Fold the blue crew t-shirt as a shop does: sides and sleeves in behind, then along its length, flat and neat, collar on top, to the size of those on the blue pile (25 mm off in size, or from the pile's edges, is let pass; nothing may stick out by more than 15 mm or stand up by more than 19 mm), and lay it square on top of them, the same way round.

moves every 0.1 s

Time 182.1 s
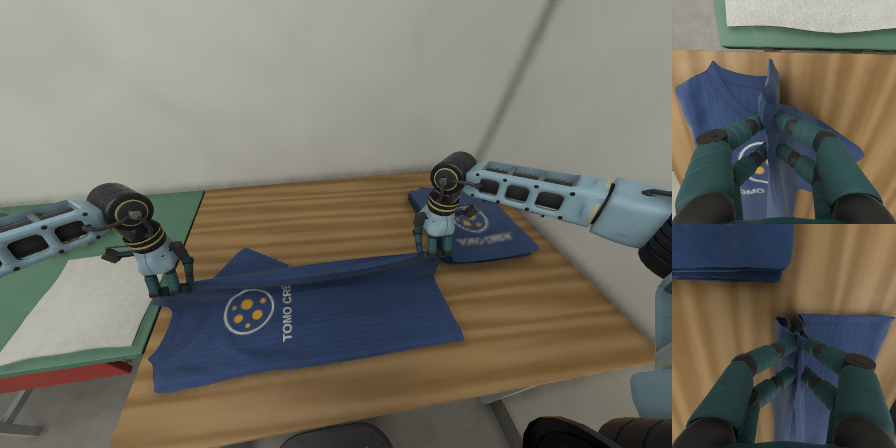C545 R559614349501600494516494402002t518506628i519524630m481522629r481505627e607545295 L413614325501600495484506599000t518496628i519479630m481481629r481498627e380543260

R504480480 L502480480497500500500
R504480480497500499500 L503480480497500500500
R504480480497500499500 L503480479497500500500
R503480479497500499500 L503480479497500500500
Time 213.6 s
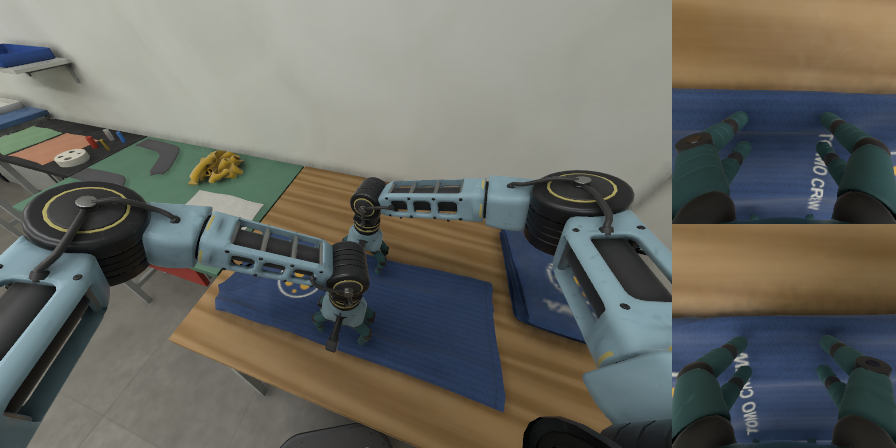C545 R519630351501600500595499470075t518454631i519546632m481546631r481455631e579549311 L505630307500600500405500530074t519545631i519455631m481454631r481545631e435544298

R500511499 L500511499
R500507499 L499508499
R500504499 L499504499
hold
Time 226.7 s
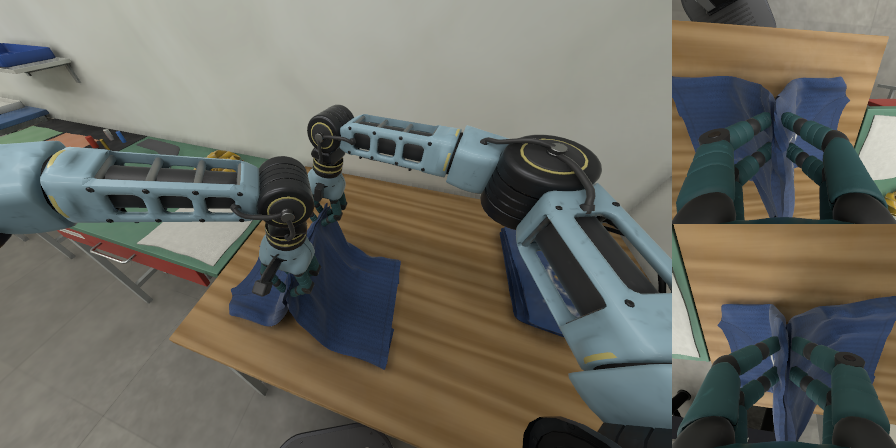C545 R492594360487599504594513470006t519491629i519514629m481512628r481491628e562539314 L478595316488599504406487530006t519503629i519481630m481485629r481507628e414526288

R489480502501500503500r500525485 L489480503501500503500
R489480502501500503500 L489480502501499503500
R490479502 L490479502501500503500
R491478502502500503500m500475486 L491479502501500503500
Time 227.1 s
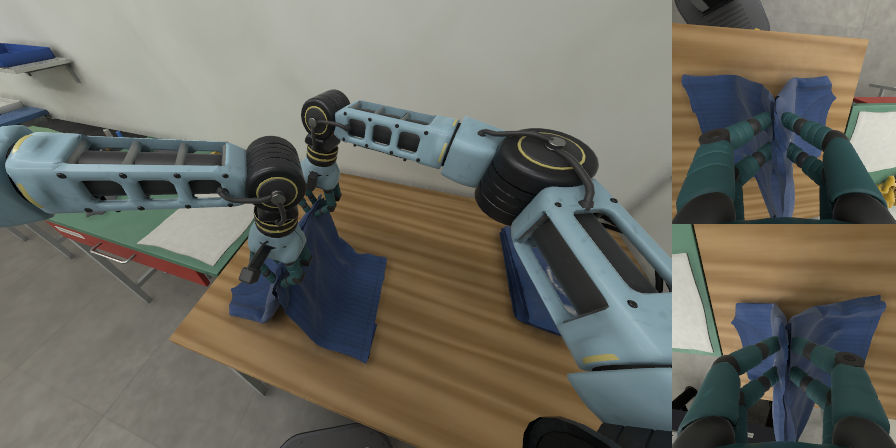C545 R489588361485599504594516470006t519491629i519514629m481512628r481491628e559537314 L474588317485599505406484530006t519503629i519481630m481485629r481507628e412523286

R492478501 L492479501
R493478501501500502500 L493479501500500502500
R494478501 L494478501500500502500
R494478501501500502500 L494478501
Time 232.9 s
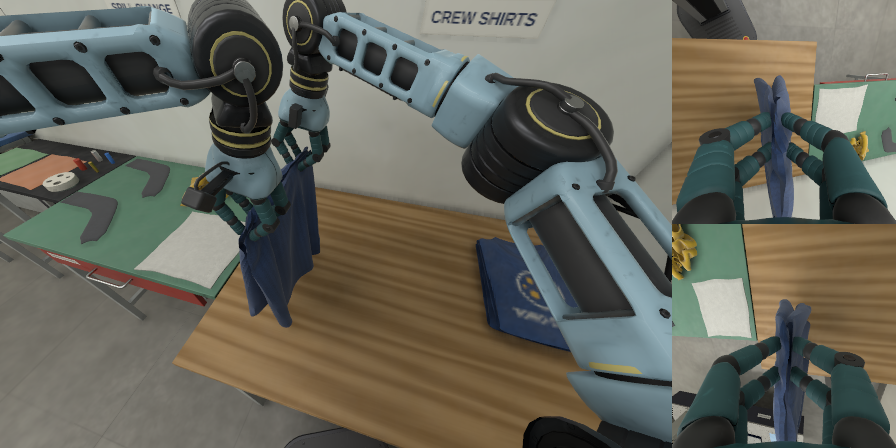C545 R482558363479597507593522470006t519491629i519513629m481512628r481490628e550524310 L468558319479597507407478529006t519504629i519482630m481485629r481507628e413511280

B514493449
B516492441
B518491434
B519490428
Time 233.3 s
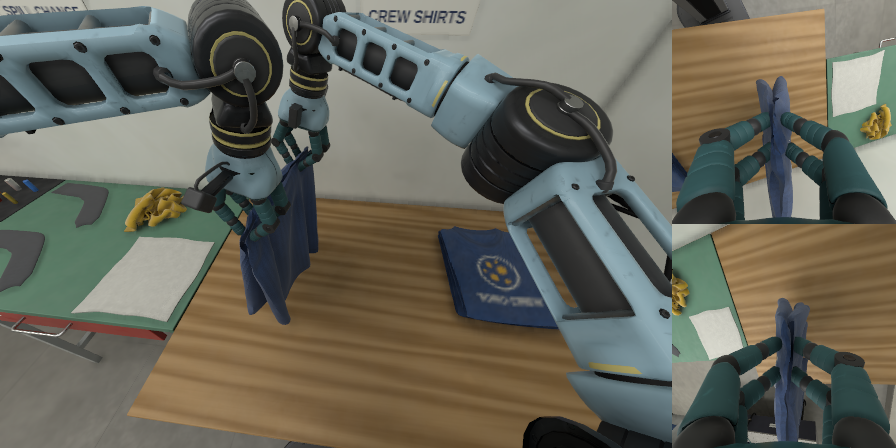C545 R482558363479597507593523471006t519491629i519513629m481511628r481491628e550524310 L468558319479597507407478529005t519504629i519482630m481485629r481507628e413511279

B520490425
B521490422
B521489421
Ri500473485 Lm500526486 B521489421
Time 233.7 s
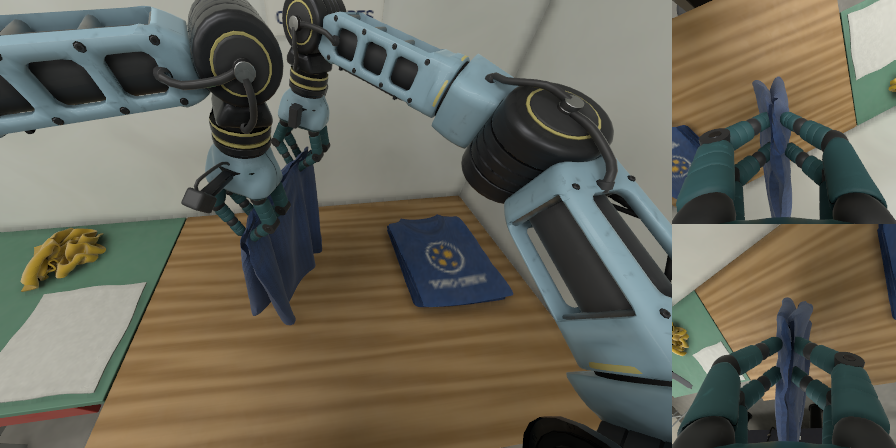C545 R482558363478597507593523471006t518491629i519513629m481512628r481491628e550524309 L468559318479597507407478529005t519503629i519482630m481485629r481507628e413511279

B521489423
B520490426
R501499498500501500500 B519490430
R501499497 B517491435
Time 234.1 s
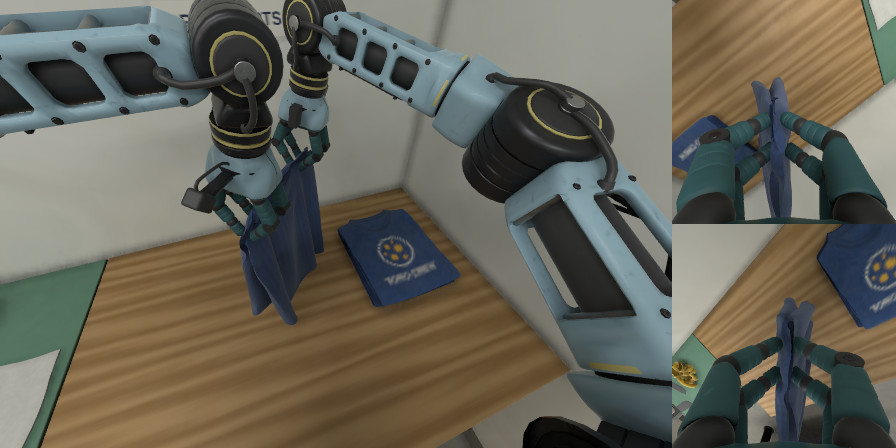C545 R482558363478597507593523471006t518491629i519513629m481512628r481491628e552524309 L468558318479597507407477529005t519503629i519482630m481486629r481507628e414511282

B516492442
B514494450
B511495459
B508496468
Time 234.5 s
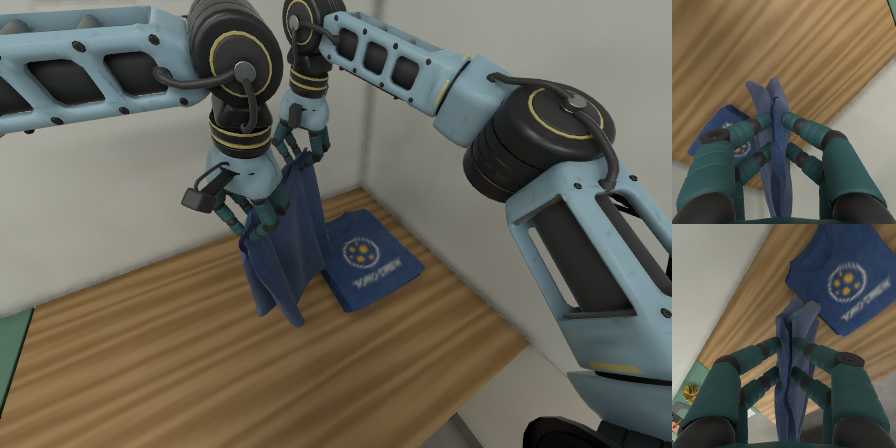C545 R482558363478597507593523470006t518491629i519513629m481512628r481491628e551524309 L468558318478597507407477529005t519503629i519482630m481486629r481507628e413511280

B506497478
B503498488
Li500531484
hold
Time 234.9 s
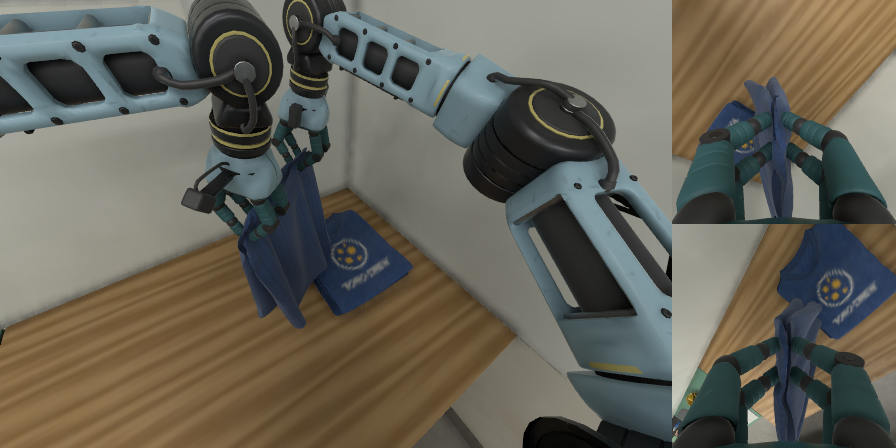C545 R482558363478597507593523470006t518492629i519513629m481512628r481491628e550524309 L468558318478597507407477529005t519503629i519482630m481486629r481507628e412511279

hold
hold
hold
hold
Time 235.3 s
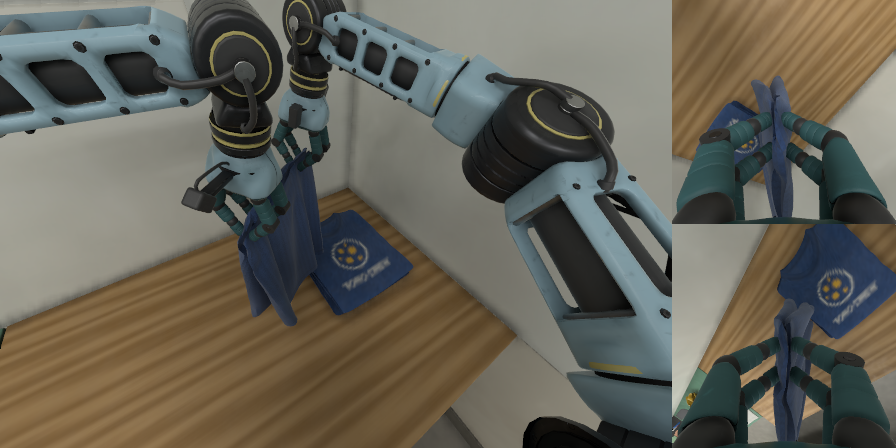C545 R482558363478597507593523470006t518492629i519513629m481512628r481491628e550524310 L468558319479597507407478529005t519503629i519482630m481486629r481507628e413511279

hold
hold
hold
hold
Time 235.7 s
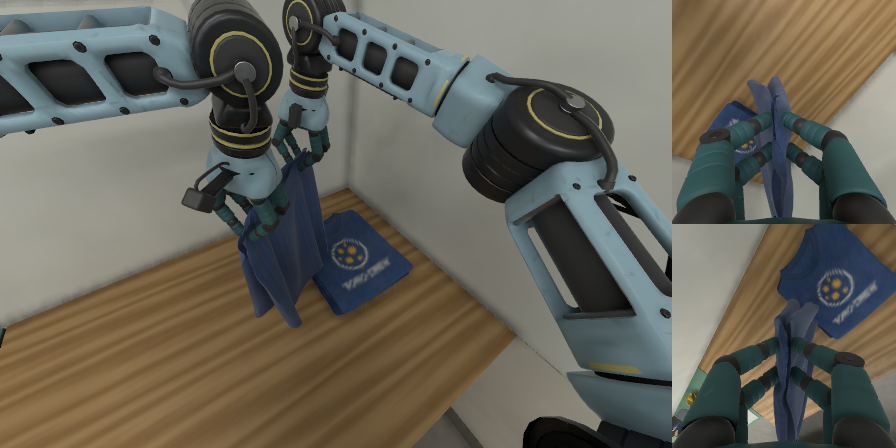C545 R482558363478597507593523470006t518492629i519513629m481512628r481491628e550524310 L468558318479597507407477529005t519503629i519482630m481486629r481507628e413511279

hold
hold
hold
hold
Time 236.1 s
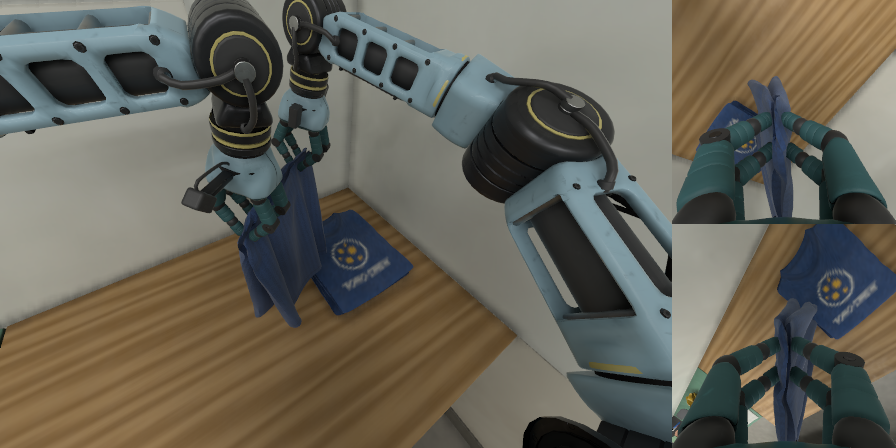C545 R482558363478597507593523470006t518492629i519513629m481512628r481491628e550524310 L468558318479597507407477529005t519503629i519482630m481486629r481507628e413511279

hold
hold
hold
R502500501501501501500 L501500503501501501500
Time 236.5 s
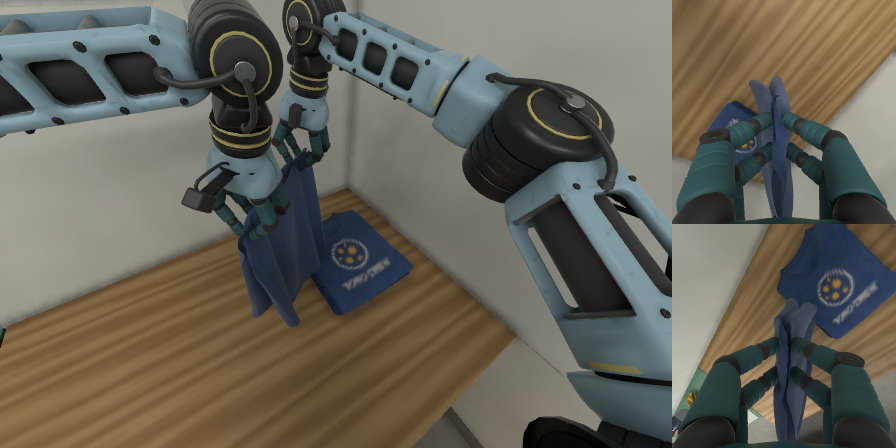C545 R482558363478597507593523470006t518492629i519513629m481512628r481491628e550524310 L468558318479597507407477529005t519503629i519482630m481486629r481507628e413511279

R504500504501502502500 L501499507501502503500
R506500507502503503500 L501499510502503504500
R507499509502503504500 L501499512502504504500
R507499510502504505500 L501500514503504505500
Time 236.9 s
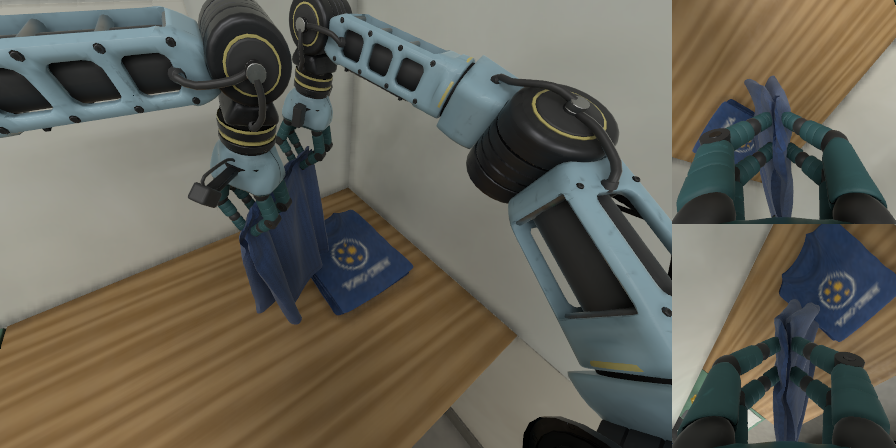C545 R484558365476597509591525468006t518492629i519513629m481512628r481491628e552525310 L468558322476597509409474531005t519503629i519482630m481486629r481507628e415510280

R507499510502504505500 L501499515503504505500
R507499511503504505500t500519490 L501499516503505505500
R508499512503504505500 L501499516503505505500
R508499513503505506500m500475486 L501500517504505506500
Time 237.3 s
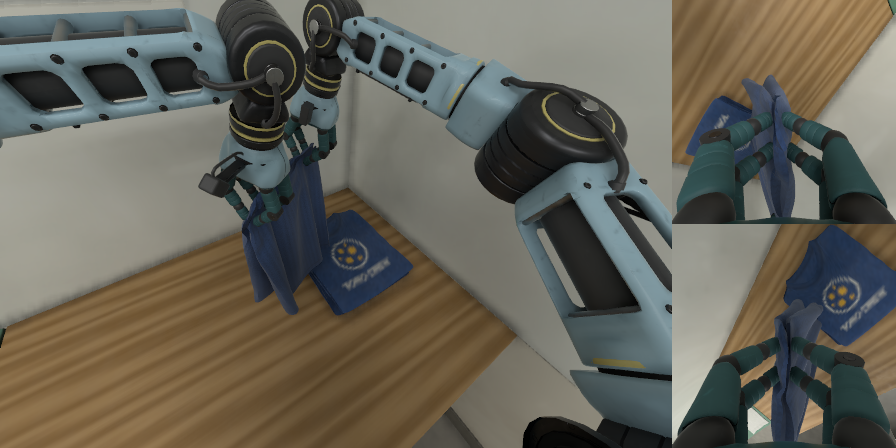C545 R485558369472595513589531466006t518492629i519513629m481512628r481491628e555525310 L468558327471595513412468535005t519503629i519482630m481486629r481507628e418510282

R508499513503505506500 L501500518504505506500
R508500514504505506500 L501500519504505507500
R509500514504505506500 L501499520504506507500
R508500515504505507500 L500499520504506507500
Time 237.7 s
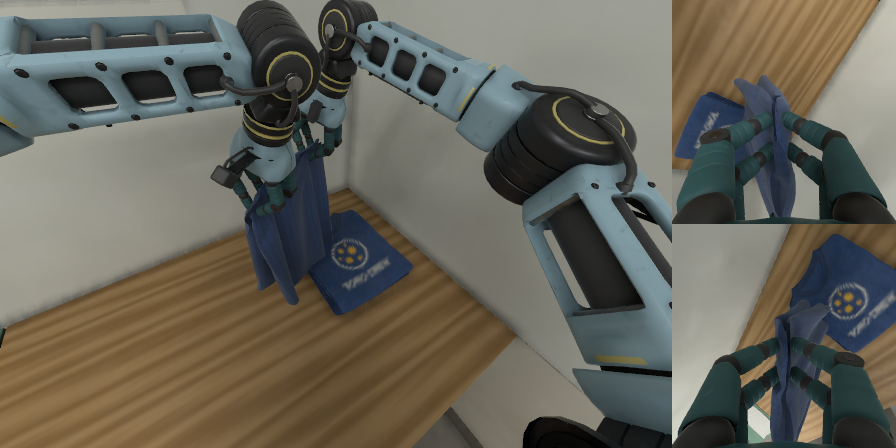C545 R488558374466593518585538462006t518492629i519513629m481512628r481491628e558527311 L468558334465592518416461538005t519503629i519482630m481486629r481507628e422510283

R508499515504505507500 L500499521504506507500
R508499516504506507500 L500499522504506507500
R508499516504506507500i500473485 L500500523505506507500
R509499517504506507500 L500500523505507508500r500477485
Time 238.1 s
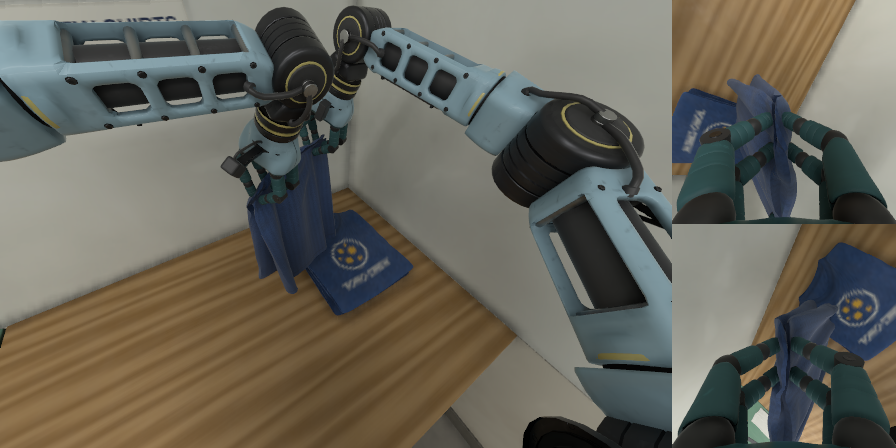C545 R490558380461589523579546459005t518492629i519513629m481511628r481491628e561528311 L468558341460588524422453541005t519503629i519482630m481486629r481507628e427511285

R508500517504506507500 L500500523505507508500
R508500518504506508500 L500499524505507508500
R508500518504506508500m500475486 L500499524505507508500
R508499518504506508500 L499499524505507508500
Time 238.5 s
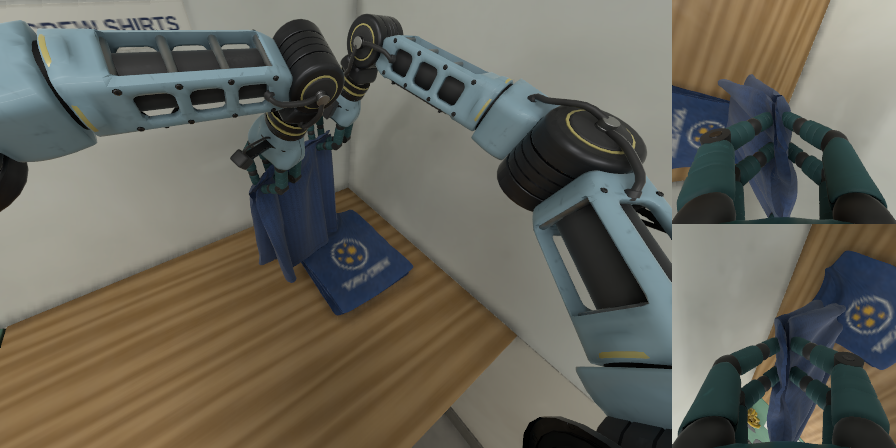C545 R493558386455585529573553456005t518491629i519513629m481511628r481491628e564530312 L468558349454584531429445544004t519503629i519483630m481486628r481507628e431512287

R508499519505506508500 L499499524505507508500
R508499519505506508500 L499500525505507509500t499480488
R508500519505506508500 L499500525505507509500
R507500519504507508500 L499500525506507508500
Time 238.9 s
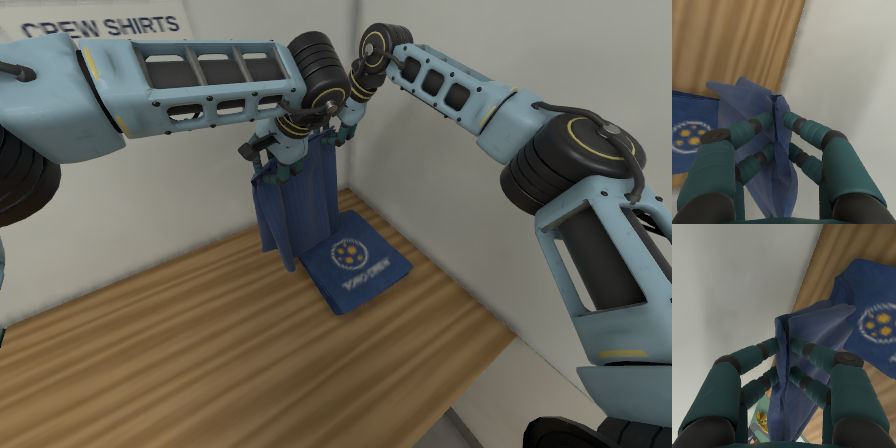C545 R495558393451579536565561455005t518491629i519513628m481511628r481491628e566532312 L468558358449578538438437546004t520503629i519483630m481486628r481507628e436513288

R507500519504507508500t501520489 L499500525506507507500
R506500519505507507500 L498500525507507507500
R506500519507506507500 L498500525507506507500
R506500518507506507500 L497501525507506506500
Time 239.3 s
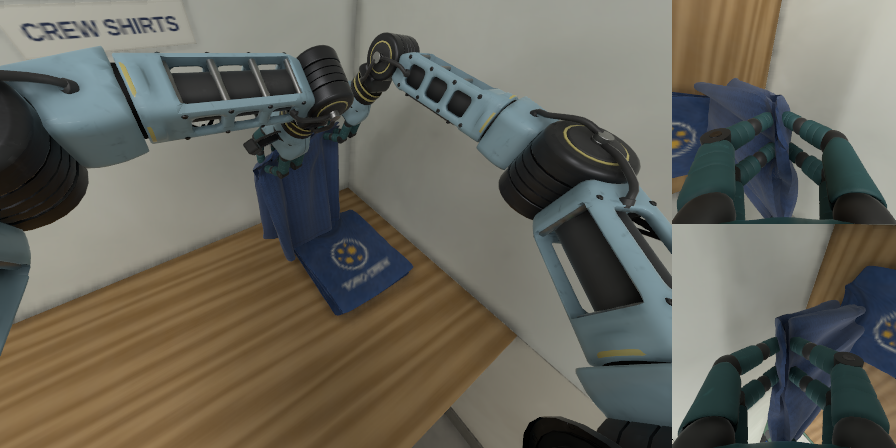C545 R497558400448573543557568454005t518492629i519513628m481511628r481491628e567534312 L467558367446571546446429546004t520503629i519483630m481487628r481507628e440515289

R506501518507506507500 L498502524507506506500r500476485
R505502518507507507500r500525484 L498502524507506506500
R505502518507507506500 L498502524507506506500
R504502517507507506500 L497503523507506506500m500526486
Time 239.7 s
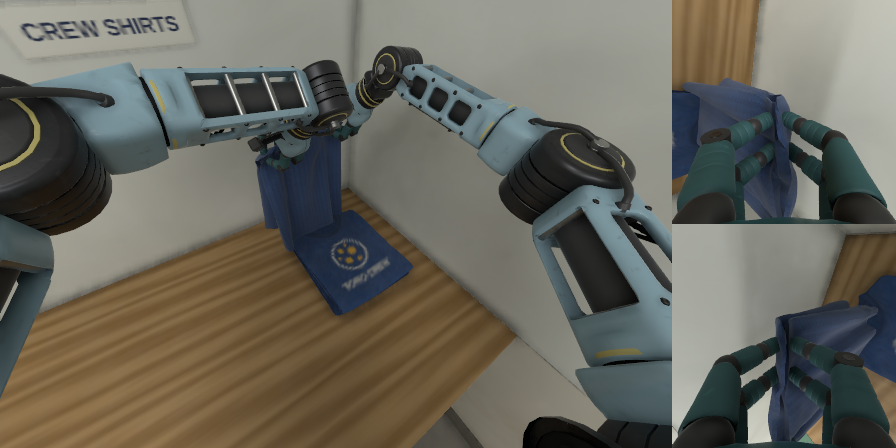C545 R499559406446566552548575455005t518492629i519513628m481511628r481491628e568537313 L467559375445564554454423544004t520503629i519483630m481487628r481507628e443518291

R504502517507506506500 L497503522507506505500
R504503517507506506500 L497503522507506505500
R504503516507506506500 L497503522507506505500
R503503516507506506500 L497503521507506505500
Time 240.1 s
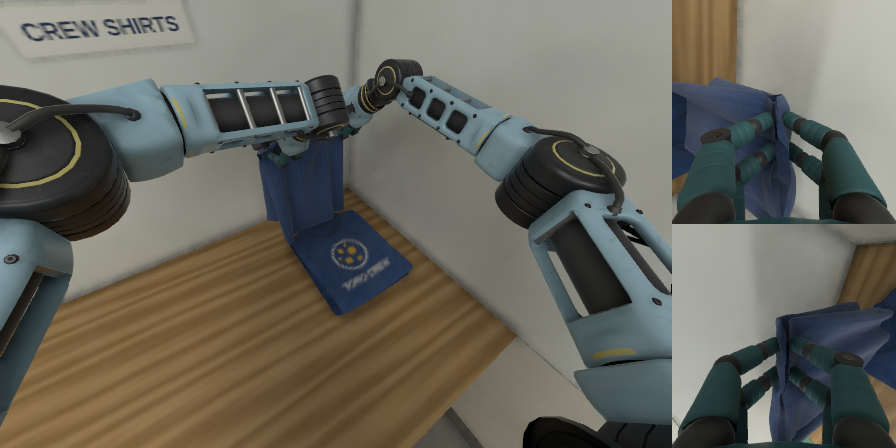C545 R500560413446559560541581458005t518492629i519513628m481511628r481491628e568539313 L466560383445557561460418541004t520503629i519483630m481487628r481507628e445521292

R503503515507505506500 L497503520506506505500
R503503515507505506500 L497503519506506505500
R503503514506505506500 L497503519506505505500
R502503513506505505500 L497503518506505505500
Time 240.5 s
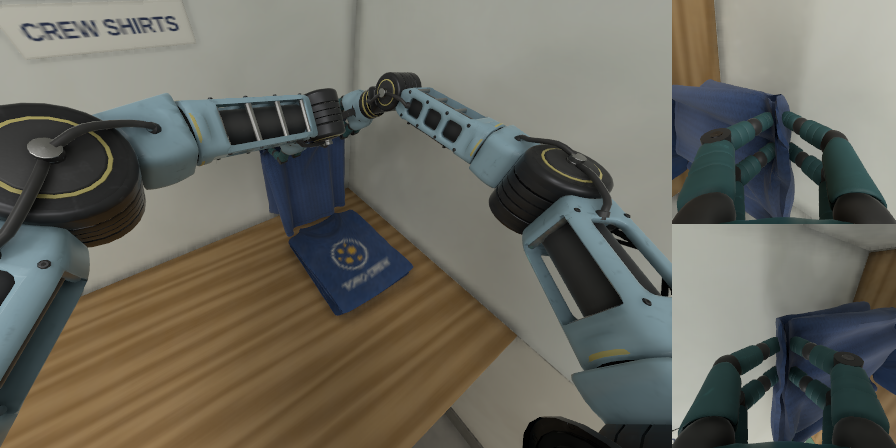C545 R501561418446552566534586461005t518492629i519512628m481511628r481491628e567542313 L465561389446551567467414538004t520503629i519483630m481487628r481507628e447524293

R502503513505505505500 L498503517505505505500
R501503512505505505500 L497503515505504504500
R501503511505505505500 L497503515505504504500
R501502510505504504500 L497503514505504504500
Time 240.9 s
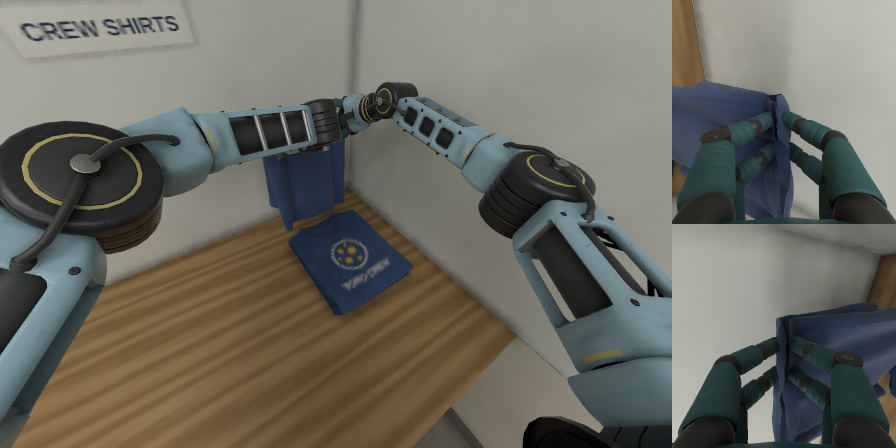C545 R502562423447544572527590465005t518492629i519512628m481511628r481491628e564544314 L465562396447544572473410535004t520503629i519483630m481487628r481507628e449527294

R502502510505504504500 L497502513504504504500
R501502509504504504500 L498502512504504503500e504518505
R501502507504504503500 L498502510504503503500
R500501504 L498501507
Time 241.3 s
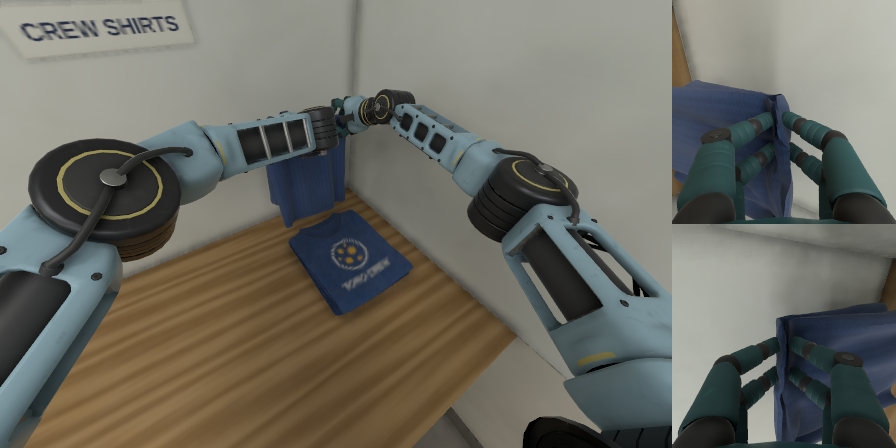C545 R503563427448539576522592468004t518492629i519512628m481511628r481491628e561546314 L464563401448539576478408532004t520503629i519483630m481487628r481507628e450532295

R500500501
L499499499501501501500
L499499498
hold
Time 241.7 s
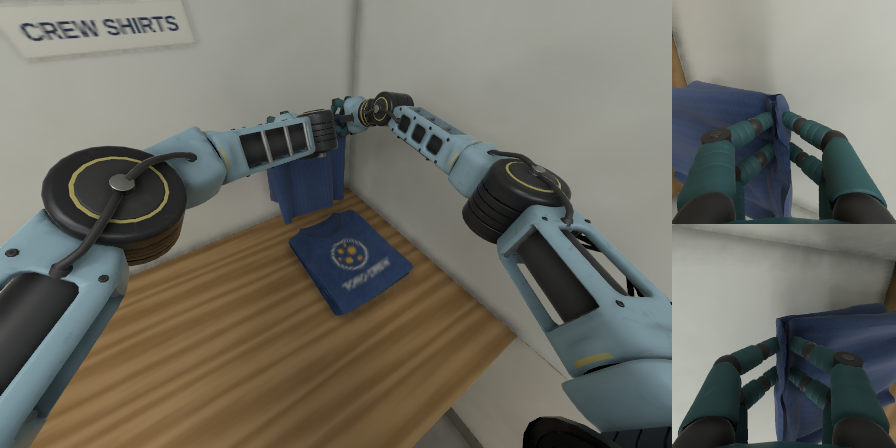C545 R503563428449538577521593469004t518492629i519512628m481511628r481491628e560547314 L464563402448537577479407531004t520503629i519483630m481487628r481507628e451533295

hold
hold
R499499496500500501500
L499499497
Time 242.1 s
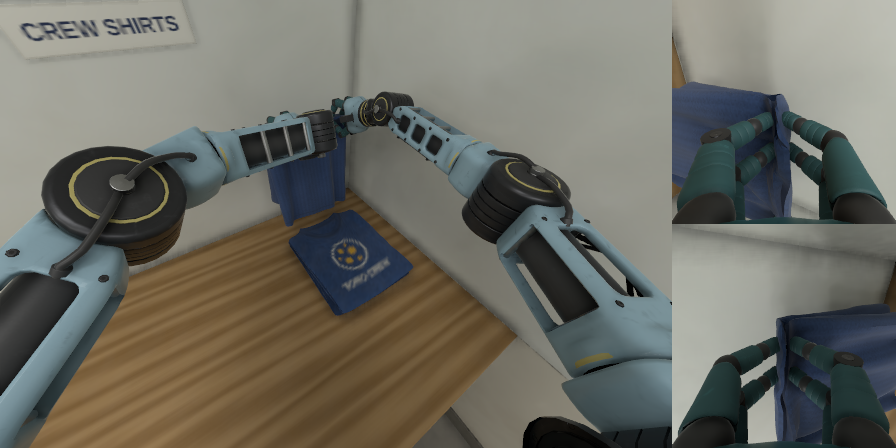C545 R503564428449538577521593469004t518492629i519512628m481511628r481491628e559547314 L464563402448537577479407531004t520503629i519483630m481487628r481507628e451533295

L499499496
hold
hold
hold
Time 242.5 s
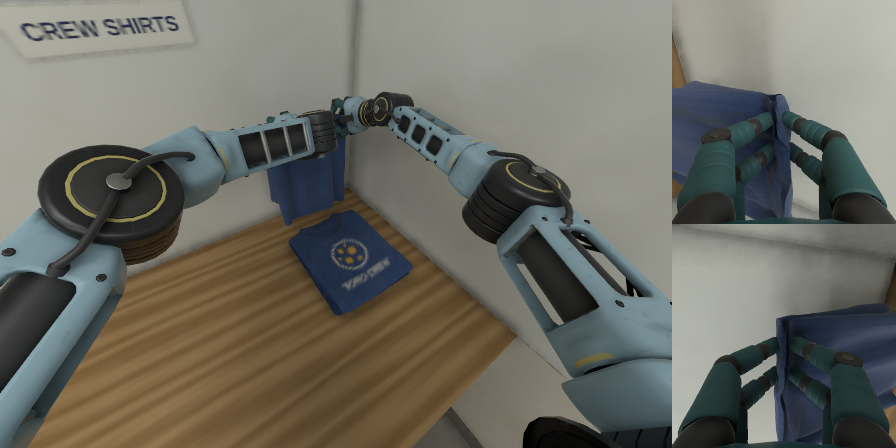C545 R503564428448538577521593469004t518492629i519512628m481511628r481491628e560547314 L464563402448537577479407531004t520503629i519483630m481487628r481507628e450533295

hold
hold
hold
hold
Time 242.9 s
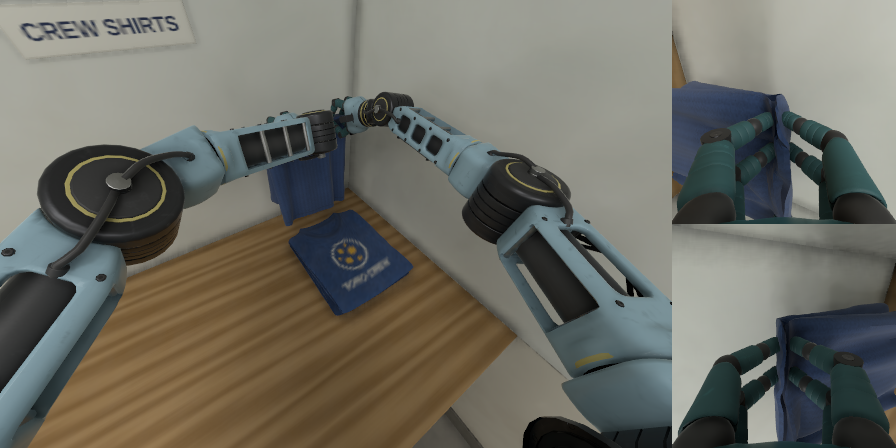C545 R503564428448538577521593469004t518492629i519512628m481511628r481491628e560547314 L464563402448537577479407531004t520503629i519483630m481487628r481507628e450533295

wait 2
R500499497 L499500498
R500502496500500500500 L499503497500500500500
R500506496499500499500 L499507497499500499500
R500510496 L498510497
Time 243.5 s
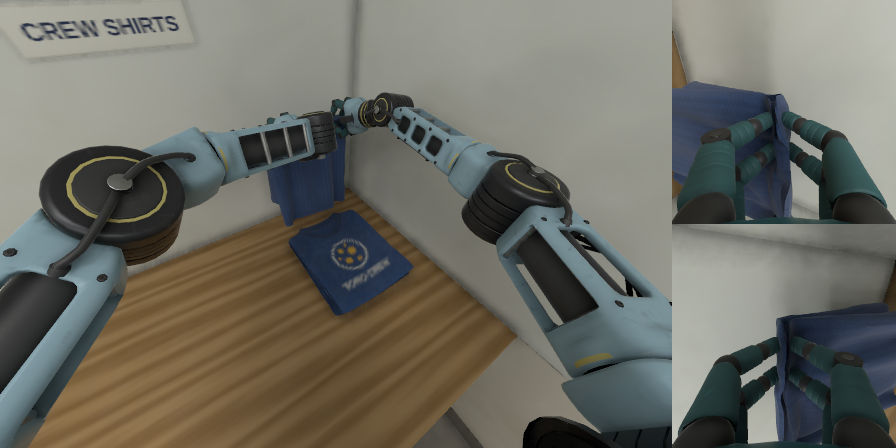C545 R503564428448538577521592468004t518492629i519512628m481511628r481491628e559547314 L464564402448538577479407531004t520503629i519483630m481487628r481507628e450533295

R500512495499500499500 L498512497498500499500
R500513495498500499500 L499513497498500499500
R501513494498500498500 L499513496497500499500
R501512494498500498500 L500513496497500498500
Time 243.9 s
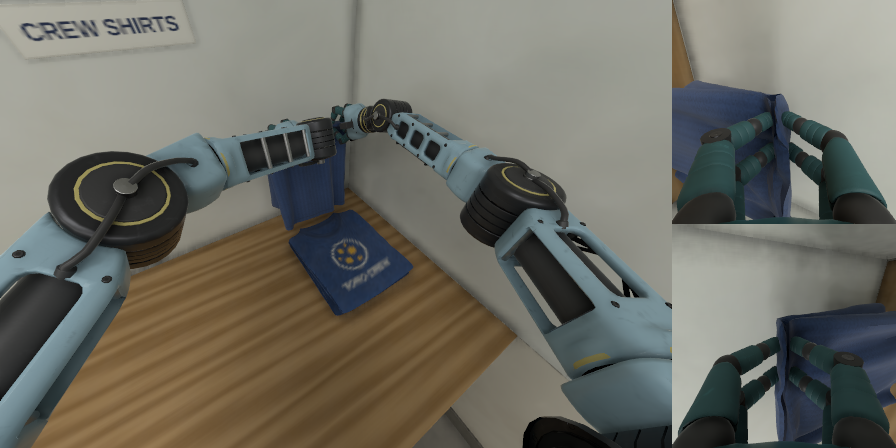C545 R503568428449540576522592467004t518492629i519512628m481511628r481491628e559548314 L464568402449540576478408533004t520503629i519483630m481487628r481507628e450535296

R501512493497500498500 L500513495497500498500
R502511492497500498500 L501512494497500498500
R504511490496500498500 L503511492496500497500
R506511488496500497500 L504511490496500497500
